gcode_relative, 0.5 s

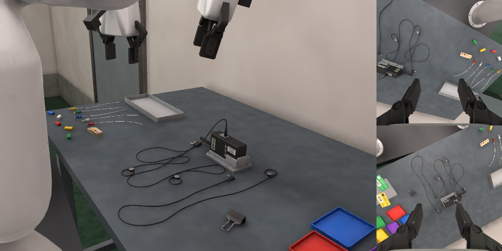R 428 -46 329, -17 20 -97, 32 94 14, 62. L 338 224 266, -1 0 -100, -51 86 0, 70. Camera 94 -611 417, 43 82 -37, 89 -46 3

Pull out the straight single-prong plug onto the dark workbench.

T1 G91 G1 X52.4 Y11.7 Z-73.0 A10.8 B17.2 C-21.7 S44.6
T2 G91 G1 X31.6 Y-7.4 Z-39.3 A-0.1 B0.1 C47.3 S56.8
